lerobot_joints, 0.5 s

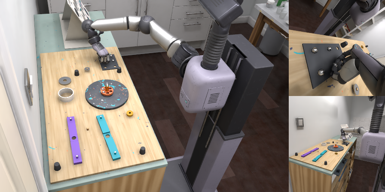R joints 115 74 52 64 -51 -106 -131, 385 -437 14, 0 0 -100, -50 87 0, 3, tips 14 27 90, 15 49 91, 6 37 56, -8 34 50. Torso joints 720. Base. Camera 615 756 898, -28 -69 -67, -95 30 9
{"j1.pos": 115.3, "j2.pos": 73.6, "j3.pos": 52.2, "j4.pos": 63.8, "j5.pos": -50.5, "j6.pos": -106.5, "j7.pos": -131.1, "grip.pos": 4, "thumb_x.pos": 14.3, "thumb_y.pos": 27.3, "thumb_z.pos": 90.1, "index_x.pos": 15.4, "index_y.pos": 49.0, "index_z.pos": 91.5, "middle_x.pos": 5.6, "middle_y.pos": 37.0, "middle_z.pos": 55.7, "ring_x.pos": -8.3, "ring_y.pos": 33.8, "ring_z.pos": 49.9, "t1.pos": 719.5, "forward.pos": 0.0, "left.pos": 0.0, "turn_left.pos": 0.0}

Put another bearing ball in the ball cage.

{"j1.pos": 117.4, "j2.pos": 73.8, "j3.pos": 52.6, "j4.pos": 64.0, "j5.pos": -50.9, "j6.pos": -108.4, "j7.pos": -129.9, "grip.pos": 0, "thumb_x.pos": 14.6, "thumb_y.pos": 30.0, "thumb_z.pos": 88.9, "index_x.pos": 16.0, "index_y.pos": 45.2, "index_z.pos": 90.0, "middle_x.pos": 5.6, "middle_y.pos": 37.0, "middle_z.pos": 55.1, "ring_x.pos": -8.3, "ring_y.pos": 34.7, "ring_z.pos": 48.7, "t1.pos": 719.6, "forward.pos": 0.0, "left.pos": 0.0, "turn_left.pos": 0.0}
